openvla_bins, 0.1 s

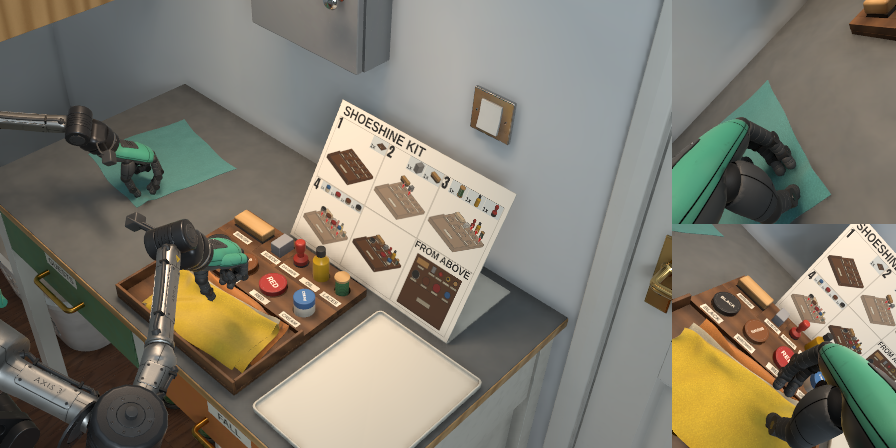R -206 111 1510, -1 76 65, 57 -53 63, 25, tips 15 27 124, 24 67 126, 6 67 125, -10 40 66, -21 39 59. L -419 -75 1876, 0 77 64, -84 35 -42, 16, tips 15 -32 124, 24 -62 125, 7 -63 125, -10 -40 64, -22 -40 58. Base. Camera 1172, 1 -76 -65

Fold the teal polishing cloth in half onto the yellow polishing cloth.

128 128 128 128 128 128 67 128 128 128 128 128 128 128 128 128 128 128 128 128 128 128 128 132 122 128 128 128 46 128 128 128 128 127 128 128 128 128 128 128 128 128 128 128 128 128 128
